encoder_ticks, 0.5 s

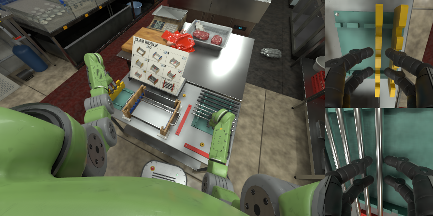R joints 5 -18 32 88 148 96 -21, 501 -246 24, 36 -9 -93, -90 21 -37, 18, tips 18 -17 147, 18 17 146, -18 17 146, -18 -17 147. L joints 34 35 22 42 139 121 1, 553 511 99, 1 0 -100, 24 97 0, 17, tips 18 17 146, 18 -17 147, -18 -17 147, -18 17 146. Torso joints 767. Base. Head 13 60. Camera 99 16 789, 49 11 -87, 23 -97 0
2102,1843,2409,3051,3727,3140,1814,18,18,-17,147,18,17,146,-18,17,146,-18,-17,147,2430,2443,2296,2522,3625,3423,2061,17,18,17,146,18,-17,147,-18,-17,147,-18,17,146,767,0,0,2048,2197,2729

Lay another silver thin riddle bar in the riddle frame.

2102,1842,2408,3052,3728,3138,1816,7,18,-12,147,18,12,146,-18,12,146,-18,-10,146,2430,2444,2295,2522,3626,3423,2062,18,18,17,146,18,-17,147,-18,-17,147,-18,17,146,767,0,0,2048,2195,2727
